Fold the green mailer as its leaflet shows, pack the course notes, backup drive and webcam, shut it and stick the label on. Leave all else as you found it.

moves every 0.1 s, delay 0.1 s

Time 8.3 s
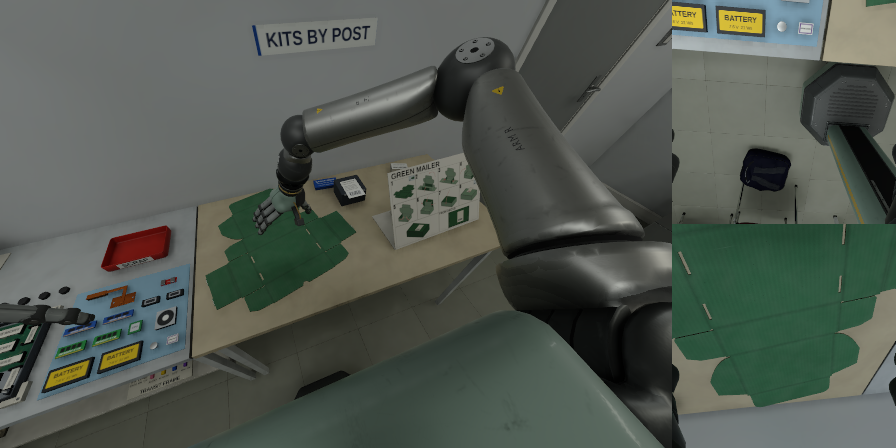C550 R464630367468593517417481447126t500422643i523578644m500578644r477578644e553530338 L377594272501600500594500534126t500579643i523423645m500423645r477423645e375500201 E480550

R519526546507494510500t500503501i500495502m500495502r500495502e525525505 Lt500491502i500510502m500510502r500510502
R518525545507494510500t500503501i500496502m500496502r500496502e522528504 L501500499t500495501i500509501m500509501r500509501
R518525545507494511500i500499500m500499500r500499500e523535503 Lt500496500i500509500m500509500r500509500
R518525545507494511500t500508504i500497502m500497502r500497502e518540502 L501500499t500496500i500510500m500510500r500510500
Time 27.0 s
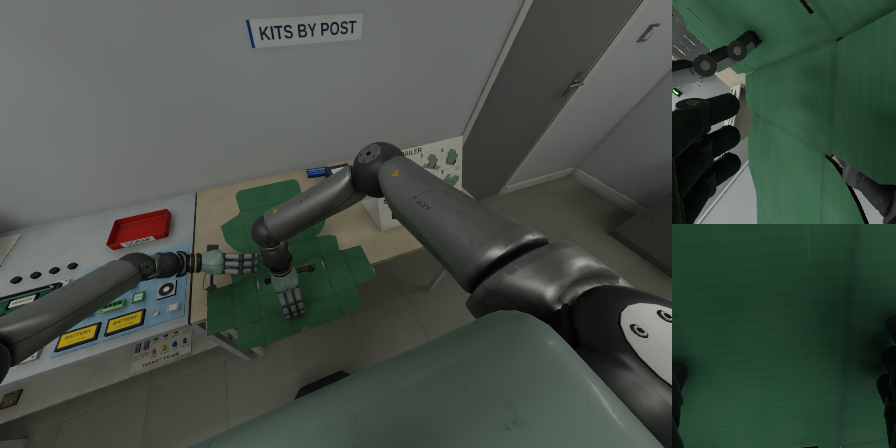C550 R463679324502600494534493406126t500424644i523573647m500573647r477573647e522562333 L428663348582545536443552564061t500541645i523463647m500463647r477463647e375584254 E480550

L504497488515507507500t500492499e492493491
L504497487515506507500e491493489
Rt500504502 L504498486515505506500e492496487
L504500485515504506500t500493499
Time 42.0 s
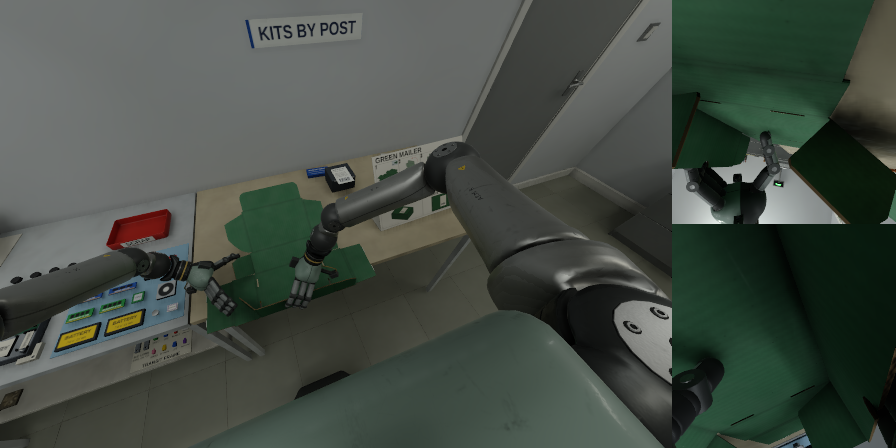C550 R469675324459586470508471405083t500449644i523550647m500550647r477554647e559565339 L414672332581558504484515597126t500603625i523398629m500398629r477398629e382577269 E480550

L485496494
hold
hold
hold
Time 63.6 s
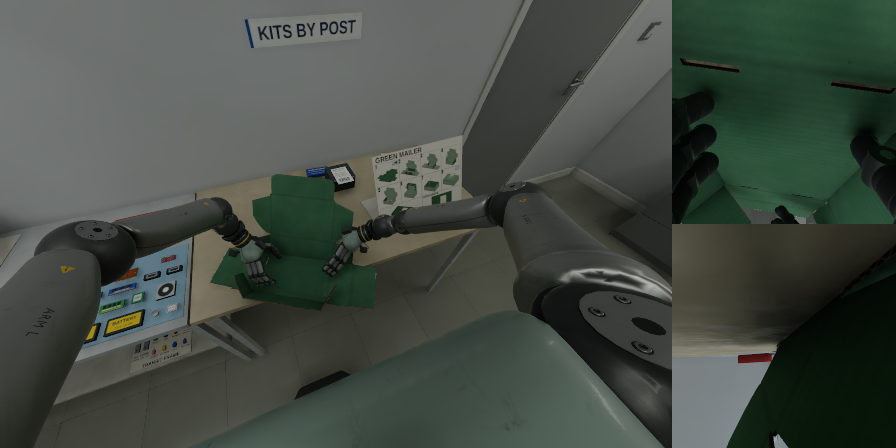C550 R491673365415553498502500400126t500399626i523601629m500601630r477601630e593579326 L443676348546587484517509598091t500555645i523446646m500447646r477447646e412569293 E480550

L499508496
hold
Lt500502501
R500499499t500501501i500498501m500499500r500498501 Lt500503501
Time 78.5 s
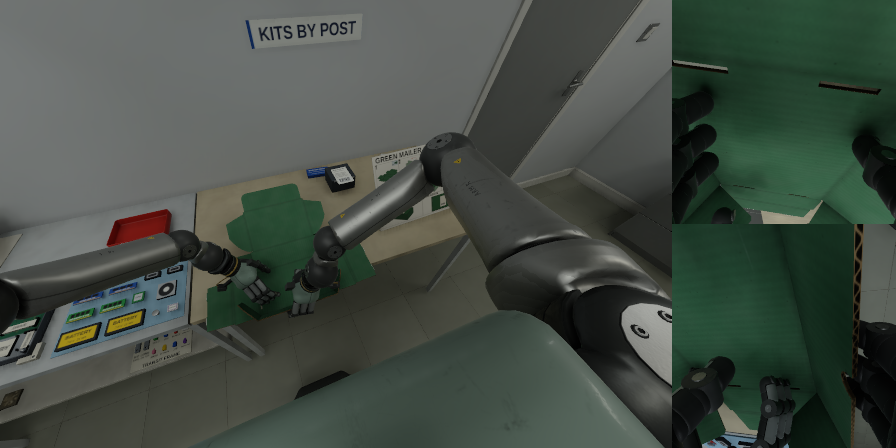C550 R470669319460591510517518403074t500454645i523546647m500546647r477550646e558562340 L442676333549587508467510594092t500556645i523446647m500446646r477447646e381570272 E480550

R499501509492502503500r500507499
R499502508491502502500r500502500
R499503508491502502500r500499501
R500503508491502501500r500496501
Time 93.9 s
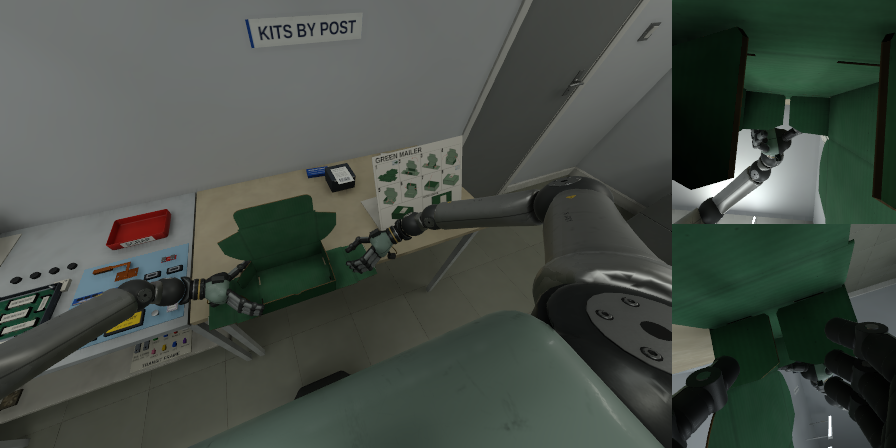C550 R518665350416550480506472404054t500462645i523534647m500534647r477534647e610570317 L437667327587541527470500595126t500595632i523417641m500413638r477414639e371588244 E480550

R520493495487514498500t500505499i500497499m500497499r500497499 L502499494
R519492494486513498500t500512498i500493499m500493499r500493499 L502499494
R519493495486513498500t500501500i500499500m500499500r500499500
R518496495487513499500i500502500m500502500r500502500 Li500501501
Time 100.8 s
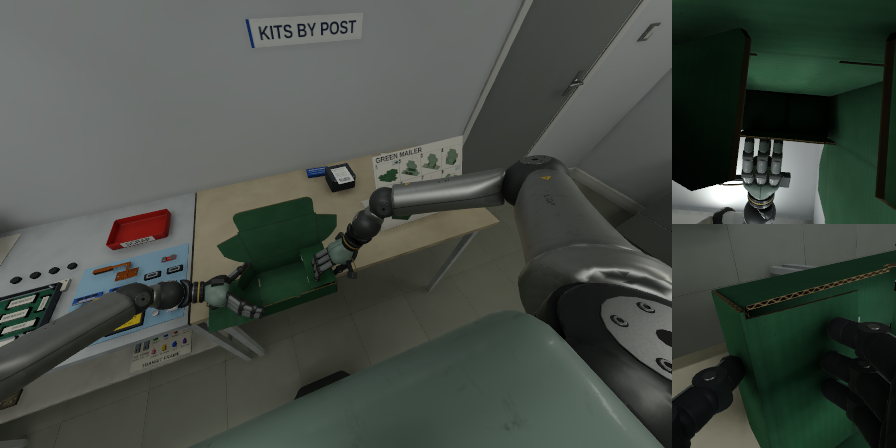C550 R494664336454588487416452475051t500465645i523536647m500533646r477533646e593567330 L437667326587541528470500595126t500595631i523416641m500414638r477414639e371588243 E480550

hold
R501501499500500498500i500498500 Lt500497502i500503501m500501500
R499504499502500493500t500501500i500495500 Li500501500m500501500r500501500
R498507500504499487500t500499500 Lt500498502
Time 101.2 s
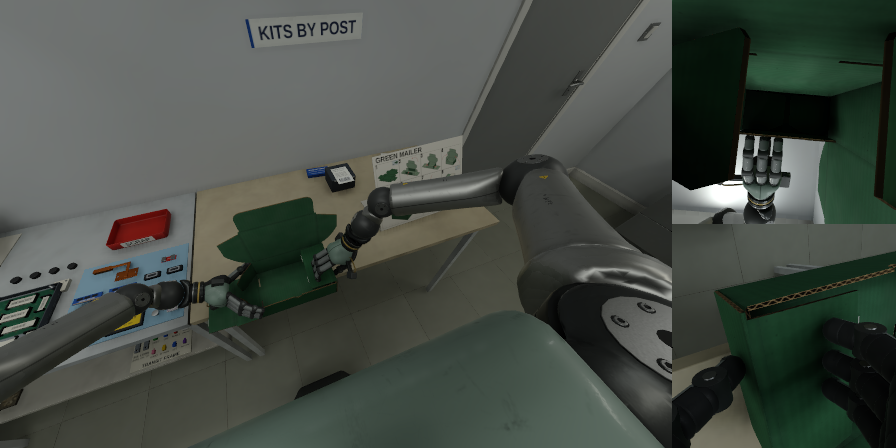C550 R494664336456589487415455474052t500465645i523533647m500534647r477533646e590566331 L437667325587541528470500595126t500595631i523416641m500413638r477414639e371588242 E480550

R499509500505499484500t500504500i500499500m500498500r500498500
R500509500505500484500t500506499i500499500m500496499r500497500 Lt500497502i500503501
R500508499505500484500 Lm500501501
R500509499505500484500t500506499i500497500m500496499r500497500e453495511
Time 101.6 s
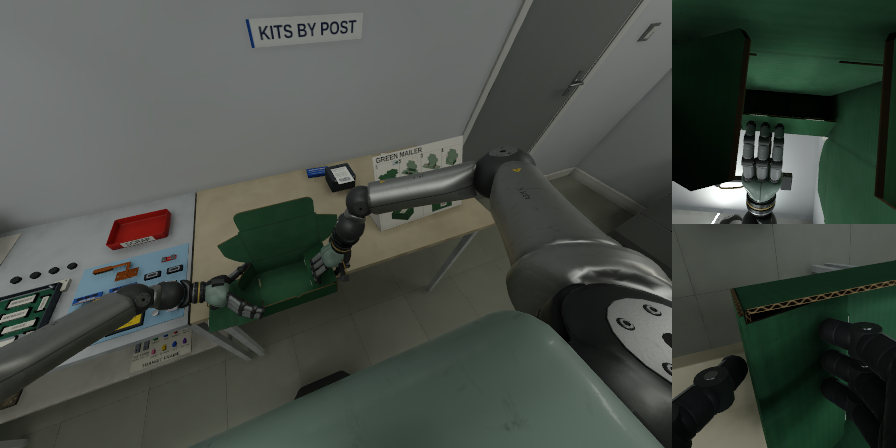C550 R494669336480598494407479471045t500469644i523531646m500531646r477532646e576565337 L438667325587541528469500595126t500595632i523416640m500413638r477414639e371588242 E480550

R500509499505500483500m500497500r500496500e450496509 Li500503502
R499509499506500483500i500497500m500497500 Lt500496503i500504503m500503502
R498509499506500483500t500503500i500497500m500497500r500496500 Lr500502501
R499509499505500484500t500504500i500497500m500497500 Li500505502
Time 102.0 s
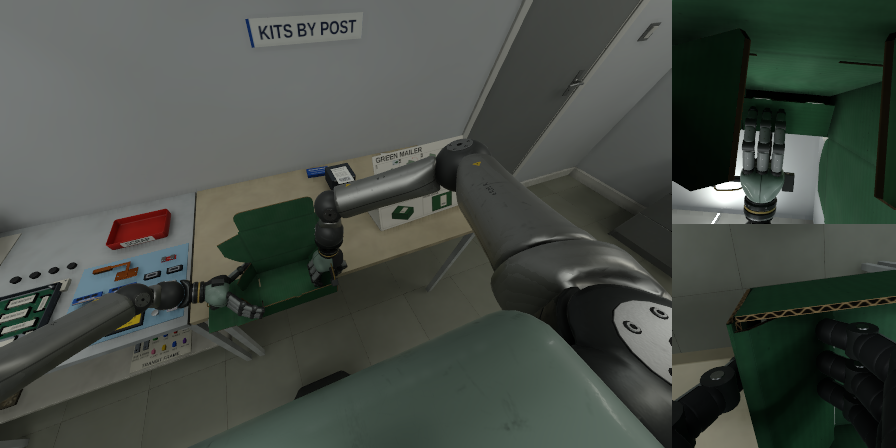C550 R494672336505600502405505470040t500471644i523528646m500528646r477529646e555564339 L438667325587541528469500595126t500595632i523416641m500413638r477414639e371588242 E480550

R499509498505500484500t500505499r500497499e447501495 Lt500497502i500504502m500502501r500501501
R499509498505501485500t500506499i500497499m500497500r500496499e445498492 Li500502501m500501501
R499505499503501491500t500507499i500497500m500497500e465497494 Lm500501500
R500502499501500497500t500508498i500496499m500497500r500497500 Li500501500m500501500
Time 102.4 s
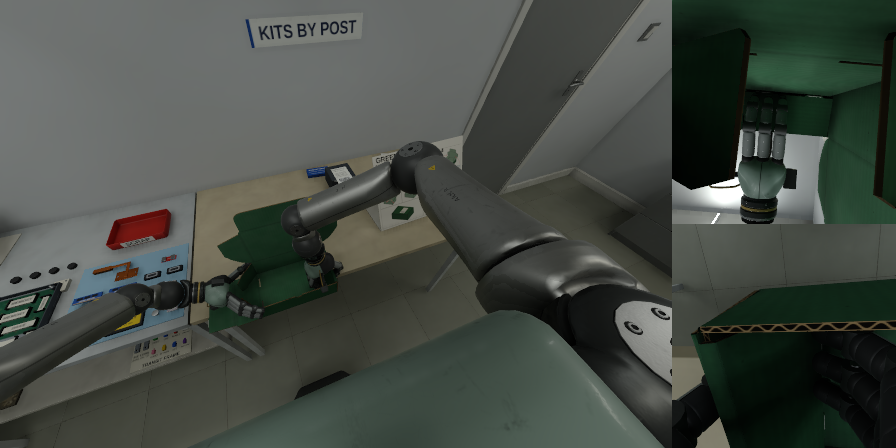C550 R494676336524597508407525471037t500472644i523526646m500526646r477526646e536564337 L438668325587541528470500595126t500595632i523416641m500412638r477414639e371588242 E480550

Rt500510498m500497500 Lt500498501i500501500m500501500r500501500
Ri500497499r500497500 Lr500500499
Rt500507499i500498500 Lt500498502i500502501m500501501r500501500
Rt500504499i500500501m500499500r500498500 Lt500496503i500504502m500502501r500502501
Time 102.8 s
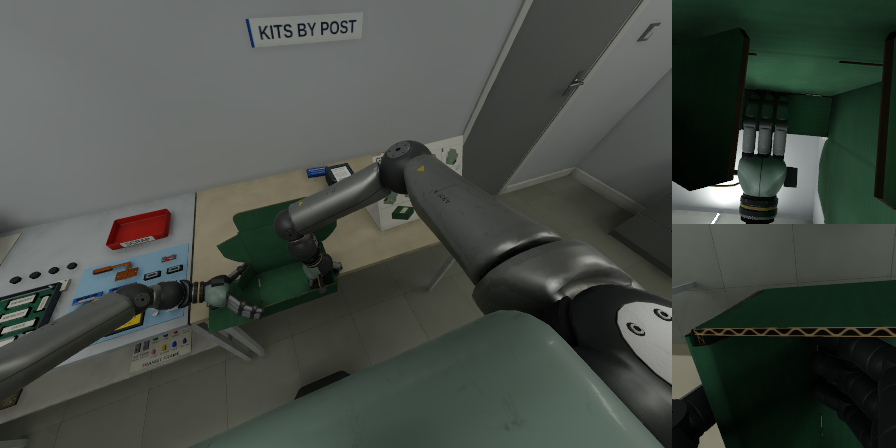C550 R494675336525597508408526471032t500475644i523523646m500524646r477525646e536564337 L437667325587541528469500595126t500595631i523416640m500412638r477413638e371588242 E480550

Rt500506499i500499500m500498500r500498500 Lt500493505i500506503m500504502r500503502
R501500499t500512496i500496499m500495499r500495499 Lt500494504
R502499499t500513496i500495499r500494499 Lt500495503m500502501r500502501
R503498500499500502500t500515496i500494499m500493499r500493499 Lt500496503r500501501
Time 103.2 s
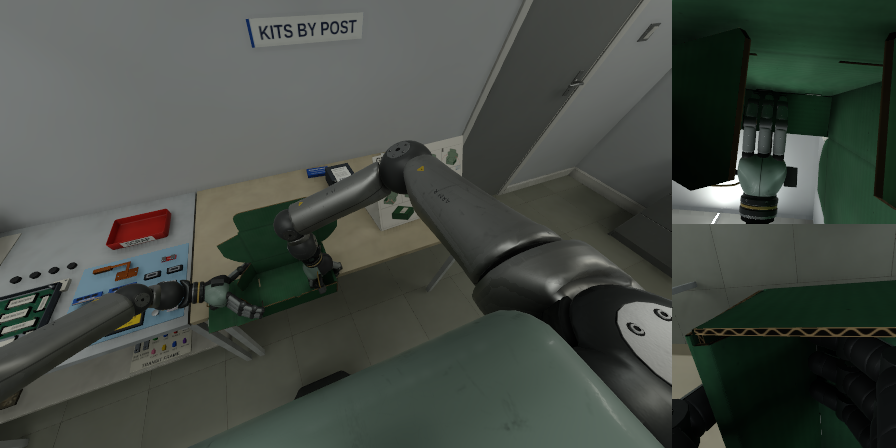C550 R494675336525596508408526471030t500476644i523522646m500523646r477524646e536563337 L437667325587541528469500595126t500595632i523417641m500413638r477414639e371588242 E480550

R503497500t500515496i500494499m500493499r500493499
R504497500499500502500t500515495i500493498m500492498r500491498
R504497500499500503500t500516495i500492498m500491498r500490498 Lt500497502i500504502
R504497500499500503500t500516494i500491498m500490497r500489497 Li500503502m500501501r500501500
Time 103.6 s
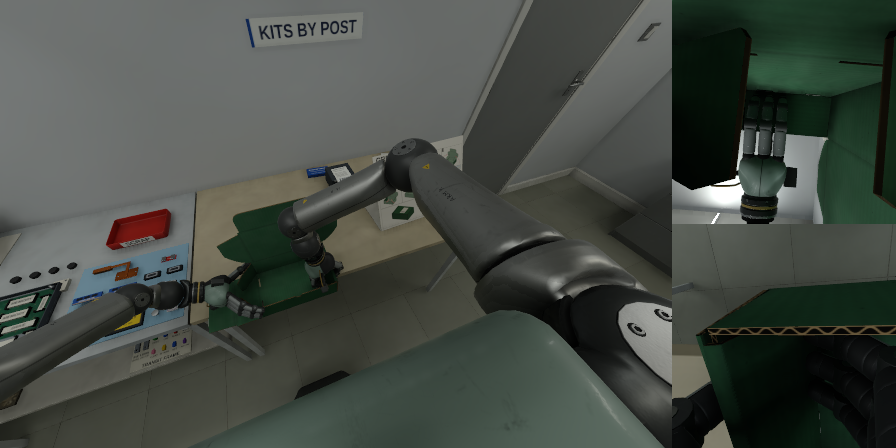C550 R495675336522597507407523471025t500479644i523520646m500522646r477522646e540562338 L437667325587541528469500595126t500595632i523417641m500413638r477414639e371588242 E480550

R504497500499500502500t500517494m500490497 Li500502501
R504497500499500502500t500517494i500490498m500489497r500488497 Lt500498502r500500499
R504497500t500518493i500490497m500489497 Li500501501
R504497500500500502500t500518493i500489497m500489497r500488497 Lm500501500
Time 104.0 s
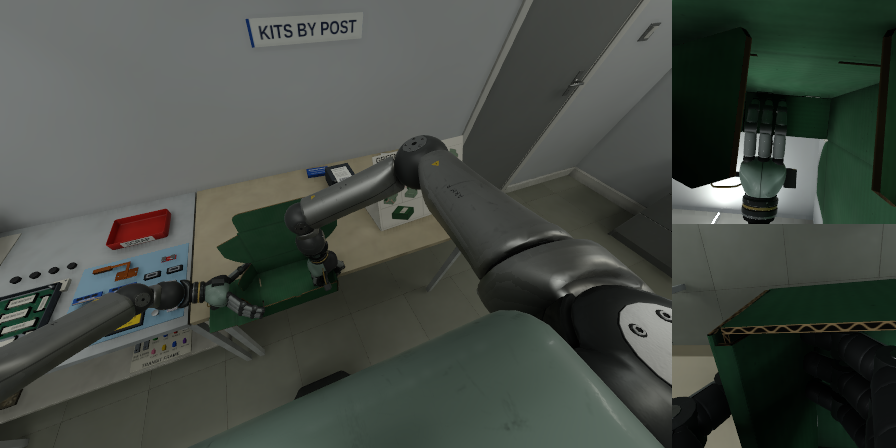C550 R497674337519598506406520470020t500482643i523518646m500519646r477520646e544562339 L438667325587541528469500595126t500595632i523417641m500413638r477414639e371588242 E480550

R503497500500500502500t500517493i500489497m500489497r500488497 Lt500498501i500501500
Li500500499m500501500r500500501
Rt500515494i500490497m500490497r500489497 Lm500500501
Rt500515494m500491497r500490497 Li500501501m500501501r500501501
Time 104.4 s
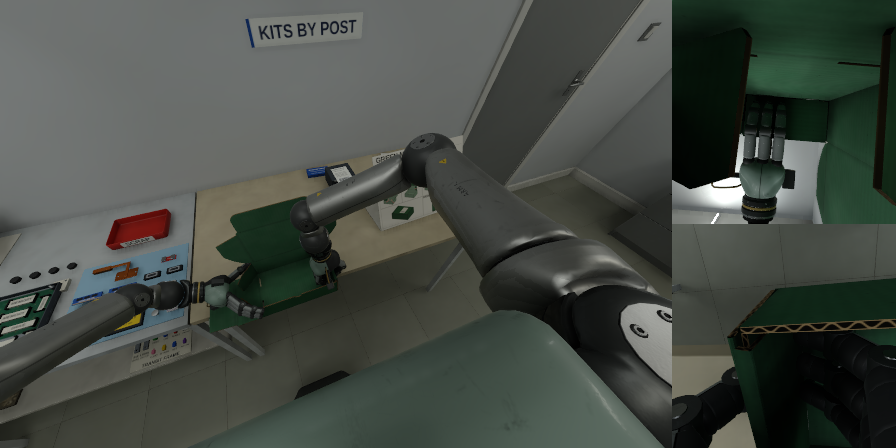C550 R497673337517598506406518470009t500487642i523513645m500514645r477514645e546561339 L437667325587541528469500595126t500595632i523416640m500412637r477412638e371588242 E480550

Ri500492497m500492497r500491497 Lt500496503i500504502m500503502r500504502
Rt500514494m500492497r500491497 Li500505503m500504502
Rt500509496i500495498m500495498r500494498 Lr500503502
R499500498t500502499i500499500m500499500r500499500 Lt500497502
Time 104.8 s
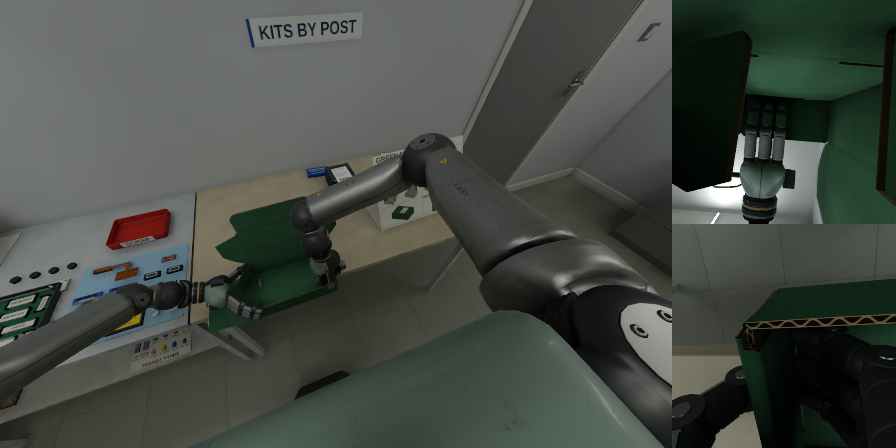C550 R497673337517598506406518470005t500489642i523511645m500512645r477512645e546561339 L437667325587541528469500595126t500595632i523416641m500412638r477413638e371588242 E480550

Rt500499500i500501500m500501500r500501500 Li500503501m500502501r500502501
R499500499 Li500502501
R500497499499500502500t500500499i500502500m500502500r500502500 Lm500501501
R502487499497498507500i500502500m500502500 Lr500501501
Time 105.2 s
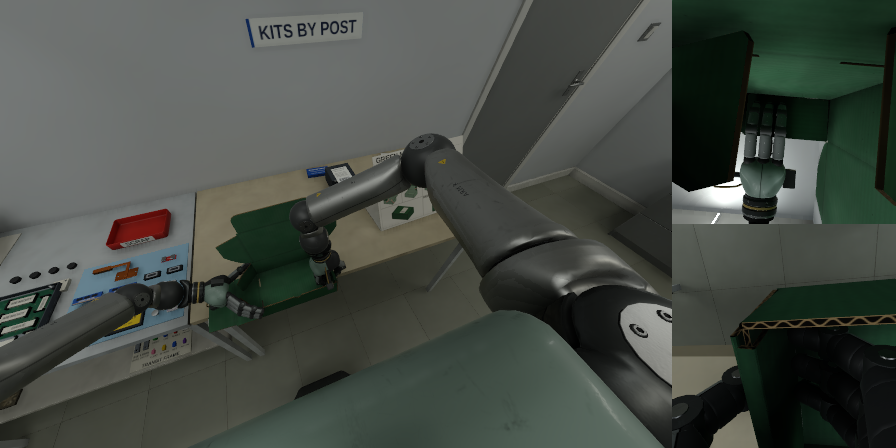C550 R497673337517598505406518470010t500485643i523512645m500512645r477513645e547561339 L437667325587541528470500595126t500595632i523416641m500412638r477413638e371588242 E480550

R503477500497497510500t500498499i500504500m500504500r500504500 Li500503502m500502501
R502473501498498509500 Lr500502501
R501473502498499506500 Li500503501
R499474504498500505500 Li500502501m500501501
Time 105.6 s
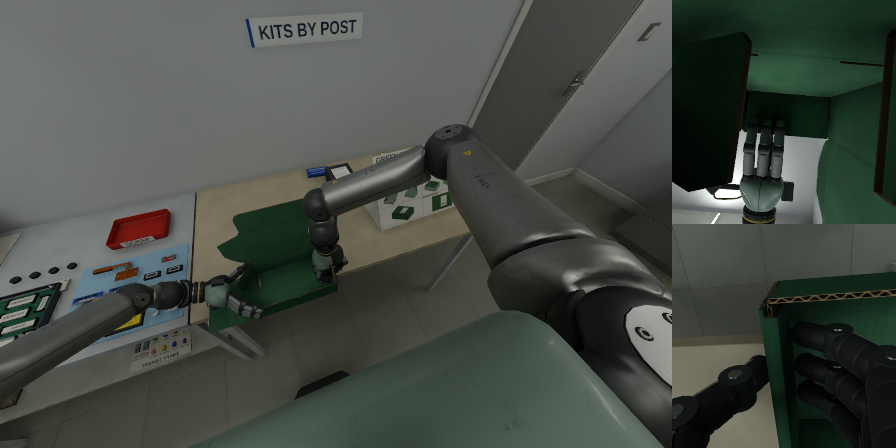C550 R497664337505600502406505467015t500483643i523515645m500516645r477517645e559555340 L437667325587541528470500595126t500595632i523416641m500412638r477413639e371588242 E480550

R499477504498500504500t500500499 Lt500498502
R501487501t500498501i500503501m500502501r500502501
Rt500496502i500504501m500503501r500503501 Lm500502501r500499500
Rt500496502m500504501
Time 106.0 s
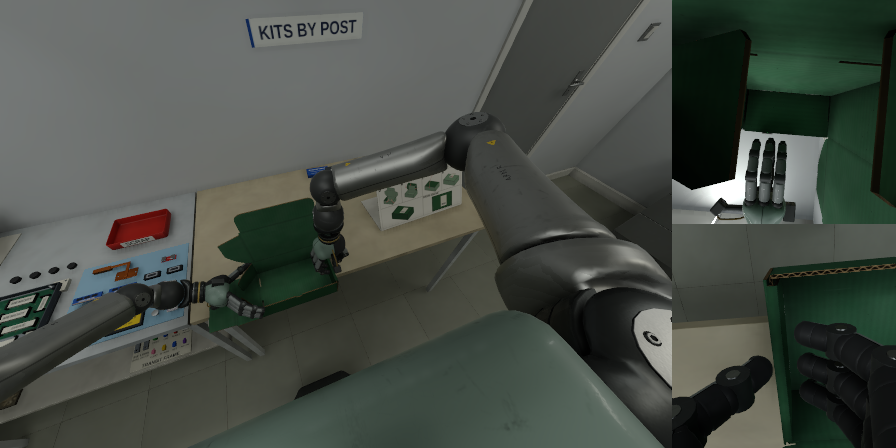C550 R497656339500600500406500467017t500482642i523517645m500517645r477518646e563552340 L437667325587541528469500595126t500595632i523417641m500412638r477414639e371588242 E480550

Rt500496502i500503501m500503501r500502500 Li500501500
R501500501t500499501i500500501m500499501r500498500 Li500500499r500501501
R500500506t500503501i500497501m500496501r500496500
R499499510 Li500499500m500501500
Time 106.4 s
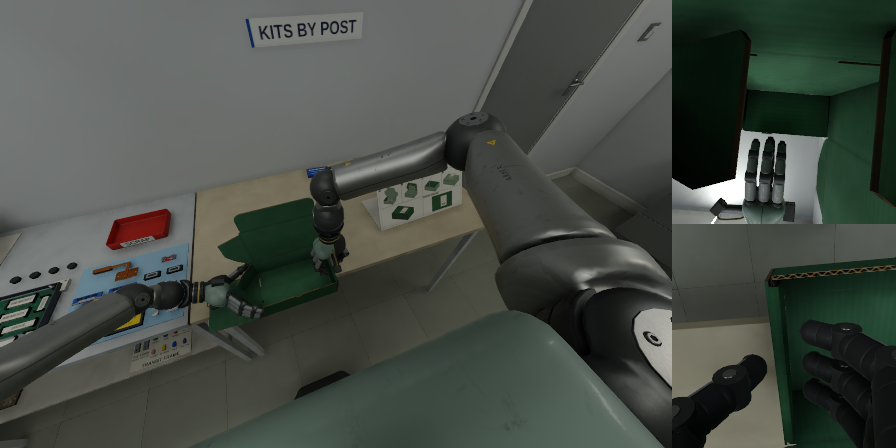C550 R496657340500600500406500467022t500479645i523519647m500519647r477518646e563552340 L437667325587541528469500595126t500595632i523416640m500413638r477413639e371588242 E480550

R498499512t500504500i500495500m500495500r500496500e495496500 Li500499500r500501500
R498499513t500505500i500495500m500494500r500496500
R498499513t500505500i500495500m500494500r500496500 Lt500499501
R499500510i500495500m500494500r500496500
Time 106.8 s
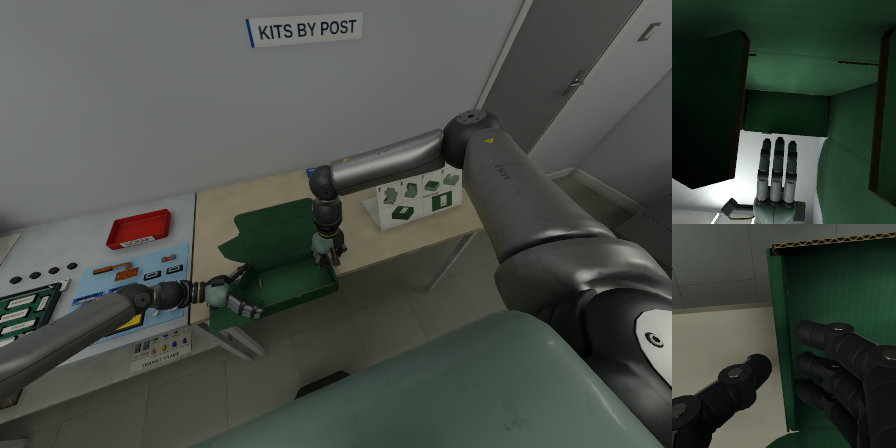C550 R496657345500600500406500467012t500484645i523514647m500513647r477514646e561551340 L437667325587541528469500595126t500594633i523415640m500413638r477413639e371588242 E480550

R500503505t500504500i500495500m500494500r500495500
R501506501t500505500i500495500m500494500
R501507500i500495500m500495500r500495500
R501507500t500505500i500495500r500495500
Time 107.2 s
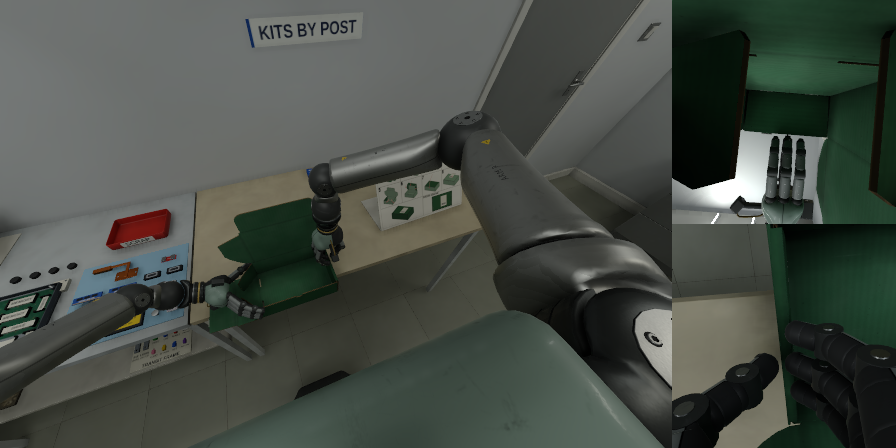C550 R495659347500600500406500467000t500489645i523509647m500507647r477509646e561553340 L437667325587541528469500595126t500595632i523415640m500413638r477413639e371588242 E480550

R501508499t500505500i500496500m500499499r500495500 Lm500500501
R502510499t500501500i500499500m500499500r500500499
R503513500t500503498i500500499m500499500r500501499
R504514500i500500499m500499500r500501499
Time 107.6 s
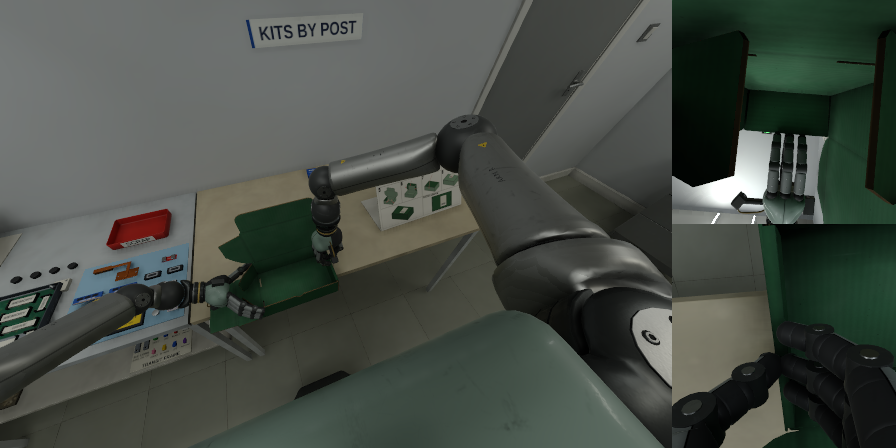C550 R494660348500600500406500467000t500490646i523505646m500504645r477506646e560554341 L438667326587541528469500595126t500595633i523415640m500412638r477414639e371588243 E480550

Rt500505498i500500499m500498501r500499500
R505511500t500505498r500499500 L501500501
R505507500
R505505500
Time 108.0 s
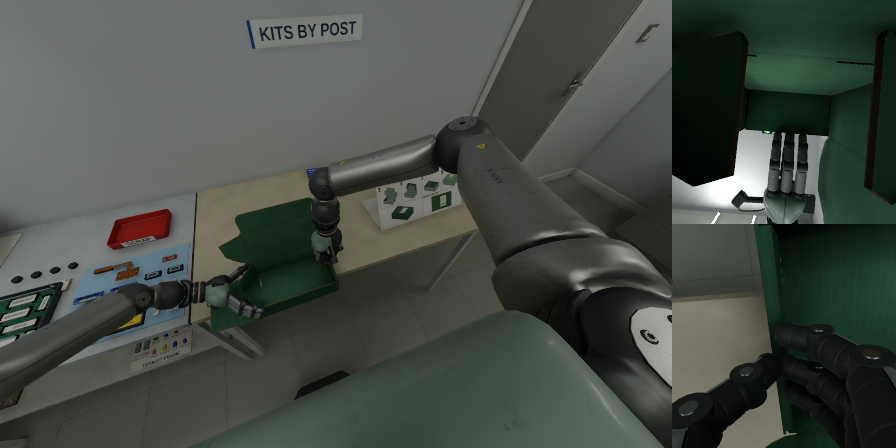C550 R494661348500600500406500467000t500490645i523504645m500503644r477506646e560554341 L437667326587541528469500595126t500594633i523415640m500413639r477413639e371588244 E480550

R504505499
R504505499
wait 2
L500499500
L497499498r500501500
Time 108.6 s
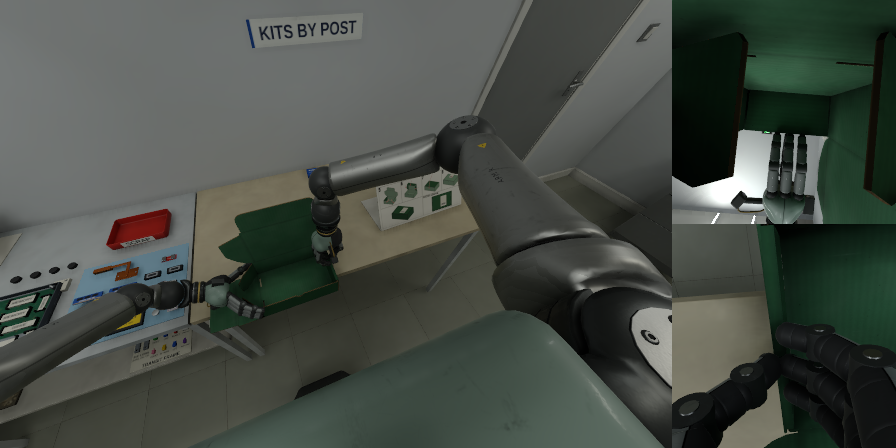C550 R494660348500600500406500467000t500490645i523504645m500504645r477506646e560554341 L437667326587541528469500595126t500594633i523415640m500412639r477413639e371588243 E480550

L481496493500500501500t500501500m500499500r500499500
L466494488499499503500t500501499i500499499m500499499r500499499
L462496490497498508500t500502498i500496497m500497497r500496497
L468500493496498512500t500503496i500491494m500493494r500494495
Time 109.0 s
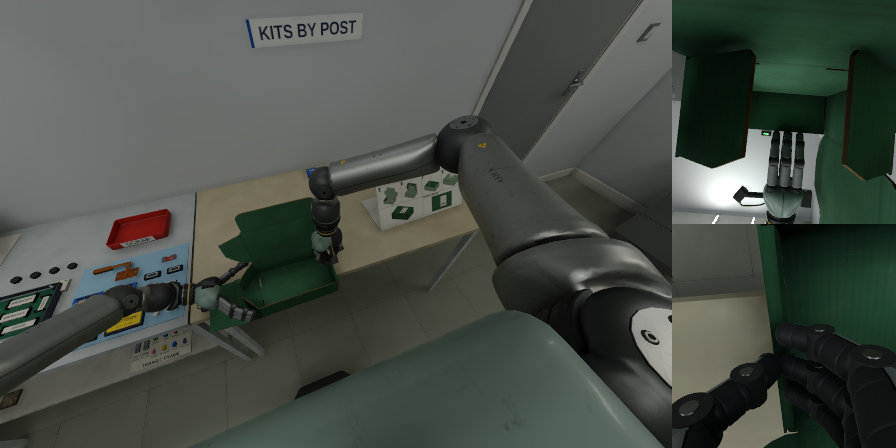C550 R494660348500600500406500467000t500490645i523504645m500504645r477506646e560554341 L427666322585544529468500595126t500595633i523415640m500412638r477413638e367583238 E480550

Rt500505498 L483501497497499509500t500506494i500488492m500490493r500490494
Lt500504496m500492495
Lt500502498
hold
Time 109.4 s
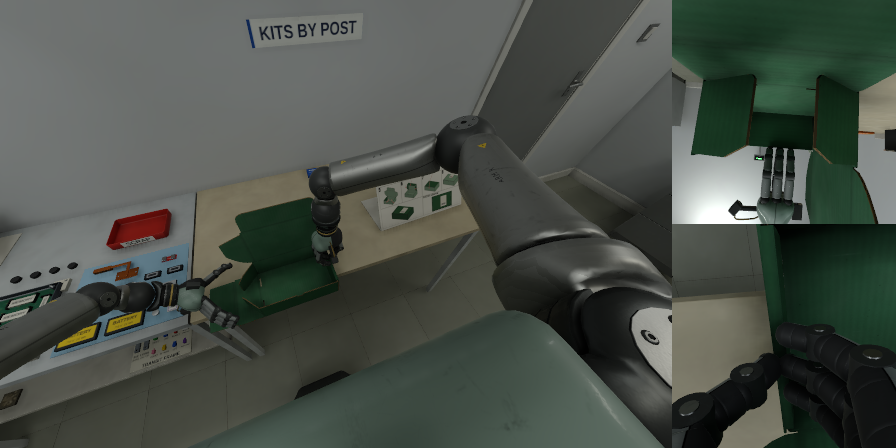C550 R495660348500600500406500467000t500490645i523504645m500504645r477506646e560554341 L420667321580553528467500594126t500599628i523404633m500402632r477403632e366580238 E480550

L501499500i500498499
hold
L502499500
hold
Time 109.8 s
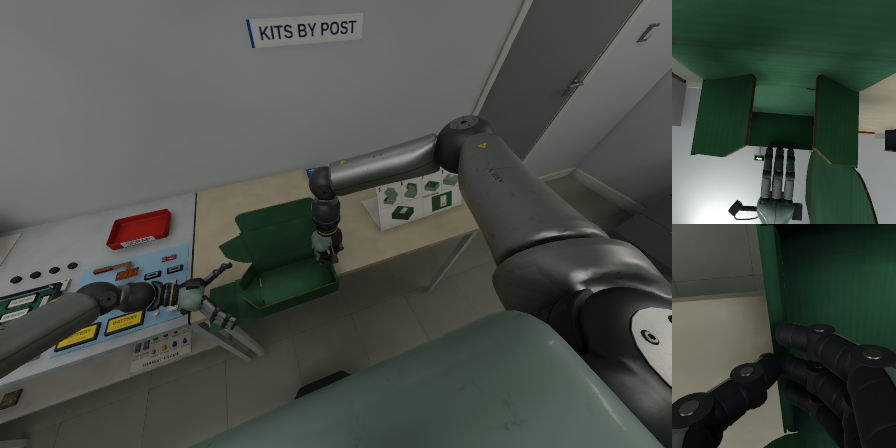C550 R495660348500600500406500467000t500490645i523504645m500504645r477506646e560554341 L420667321580553528467500594126t500599628i523402632m500402631r477402632e366580238 E480550

L502499500
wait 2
L500499500t500497503i500504502m500504502r500503502
L499499499t500494506i500508505m500508505r500507504
L499499499t500490508i500510507m500511507r500510506
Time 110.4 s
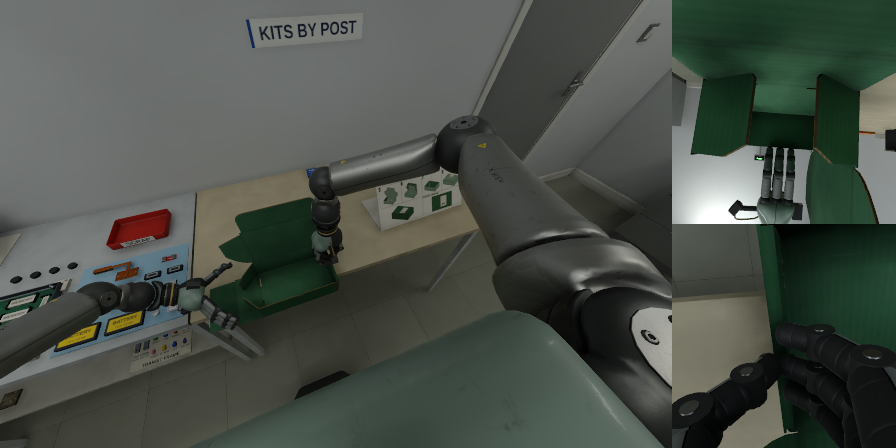C550 R495660348500600500406500467000t500490645i523504645m500504645r477506646e560554341 L420666322580553528467500594126t500598629i523404633m500404633r477403633e366580238 E480550

L499500499500500501500t500488509i500511508m500511508r500511507
L498500499t500487509i500510507m500511507r500510507
L498499498t500488508i500511507m500511507r500511507
L498499498t500488508i500511507m500511507r500511507
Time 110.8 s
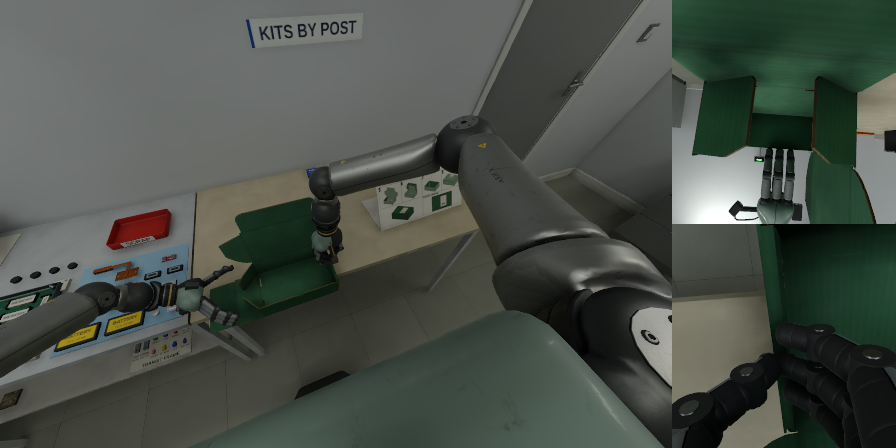C550 R495660348500600500406500467000t500490645i523504645m500504645r477506646e560554341 L419667321579554528467500594126t500586638i523416641m500416641r477415640e365579237 E480550

L499500499499500501500t500488505i500512504m500511504r500512505
L499500499t500488503i500512502m500512502r500512503
L499499499500500501500t500490502i500512501m500512501r500511502
L498499499t500496500i500510500m500510500r500509500
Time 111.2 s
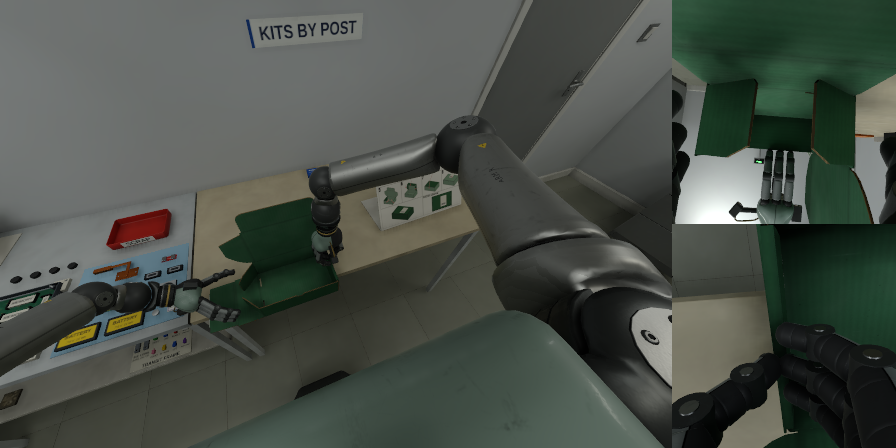C550 R495660348500600500406500467000t500490645i523504645m500504645r477506646e560554341 L418667320579555528467500594120t500571645i523433647m500433646r477432647e365579237 E480550

L498499499t500499500i500510500m500510500r500509500
L498500499t500498500i500511500m500510500r500510500
L499500499500500501500t500495500i500510500m500505500r500511500
L499499499t500491500i500505500m500506500r500505500
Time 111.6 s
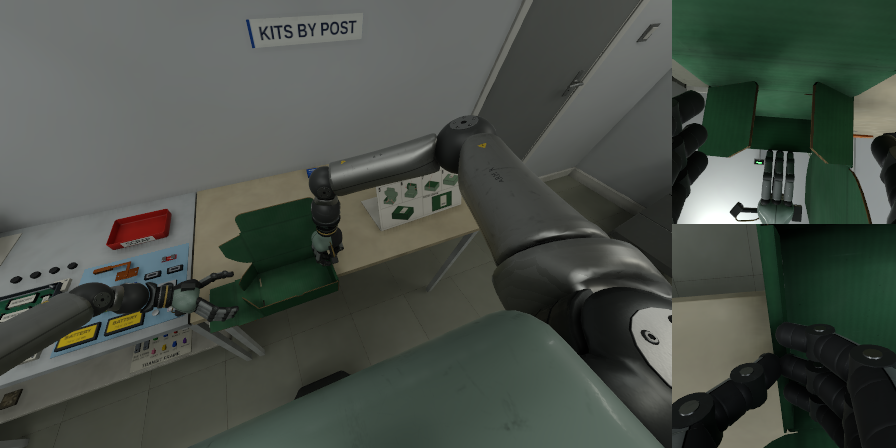C550 R495660348500600500406500467000t500490645i523504645m500504645r477506646e560554341 L417667320579555528467500594107t500568645i523445647m500444646r477443647e365579237 E480550

L499499500t500489500i500504500m500505500r500505500
L500499500t500489499i500502500r500503500
L501499500t500495500i500501500m500501500r500501500
Lt500496500i500504500m500505500r500504500
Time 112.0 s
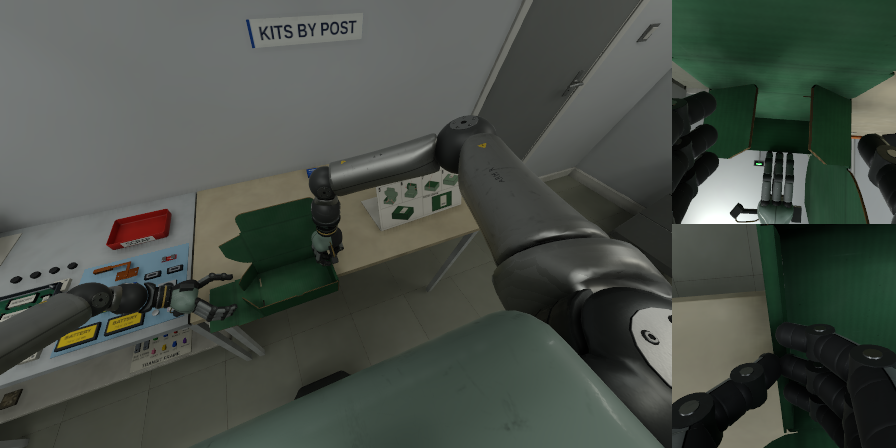C550 R495660348500600500406500467000t500490645i523504645m500504645r477506646e560554341 L416667320578555528467500594092t500558645i523449647m500448646r477448647e365578237 E480550

Lt500501500i500501500m500501500r500501500
Lt500497500r500501500
L504500501t500497500i500501500m500500501r500501500
L520503506500499499500t500490500i500504500m500504500r500505500
L537506511501499497500t500497500i500499500m500499500r500499500
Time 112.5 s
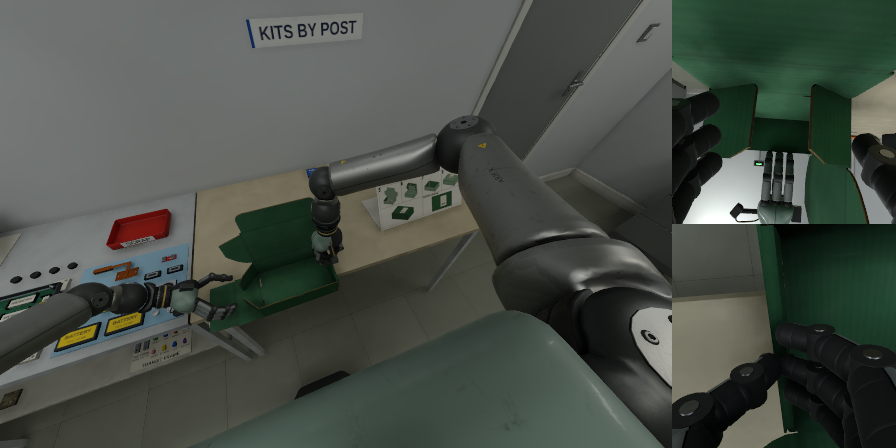C550 R495660348500600500406500467000t500490645i523504645m500504645r477506646e560554341 L417667320578555528466500594088t500555645i523450647m500450647r477450647e366580238 E480550

L538505511m500499500r500499500
L531501510
L526499509r500499500
L526499509
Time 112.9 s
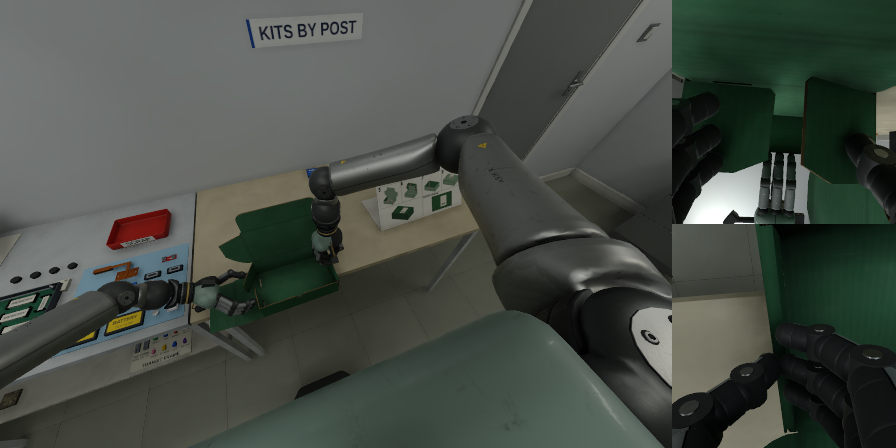C550 R495660348500600500406500467000t500490645i523504645m500503645r477506646e560554341 L431669325580553529466500594085t500552645i523450647m500450647r477450647e369584241 E480550

L528498509t500500499r500498500
L529498509500500500500
L528499510
L525500509
